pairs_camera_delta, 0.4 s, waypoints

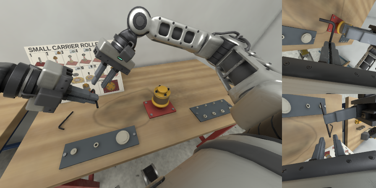R -138 -39 313, -63 73 27, -64 -28 -72, 22. L -147 14 287, 63 28 73, 63 -73 -27, 4. Base. Camera 416, 0 -71 -70

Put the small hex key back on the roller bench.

R: position x=+85 y=+2 z=+15 rotation rx=+6.1 ry=+9.0 rz=-9.1 | L: position x=-66 y=+40 z=+25 rotation rx=-7.1 ry=-19.8 rz=-6.6 grip=-4 | base forward=+0 left=+0 turn_left=+0.0
